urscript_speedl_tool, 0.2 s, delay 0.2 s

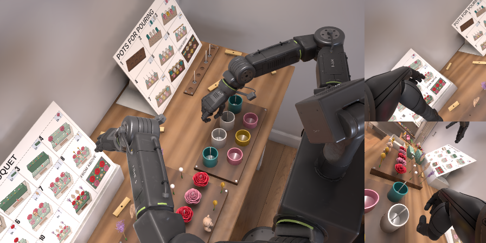R 57 1082 798, -10 99 -6, -85 -12 -51, 6, tips 15 26 91, 15 53 91, 5 36 62, -8 33 55, -17 33 50. L -190 861 539, 0 100 0, 83 0 -56, 81, tips 13 10 103, 18 -89 104, 3 -90 105, -11 -90 102, -24 -88 86. Base. Camera 1993, -3 81 59, 100 4 0

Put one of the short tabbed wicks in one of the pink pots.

speedl(in_tool([-0.211, -0.087, 0.008, 0.06, -0.09, 0.60]), a=5) # right
rq_move(236) # right
set_thumb([0.000, 0.000, 0.000]) # right
set_index([0.000, 0.000, 0.000]) # right
set_middle([0.000, 0.000, 0.000]) # right
set_ring([0.000, 0.000, 0.000]) # right
set_little([0.000, 0.000, 0.000]) # right
speedl(in_tool([0.000, 0.000, 0.000, 0.00, 0.00, 0.00]), a=5) # left
rq_move(0) # left
set_thumb([0.000, 0.000, 0.000]) # left
set_index([0.000, 0.000, 0.000]) # left
set_middle([0.000, 0.000, 0.000]) # left
set_ring([0.000, 0.000, 0.000]) # left
set_little([0.000, 0.000, 0.000]) # left
set_base([0.000, 0.000, 0.00])
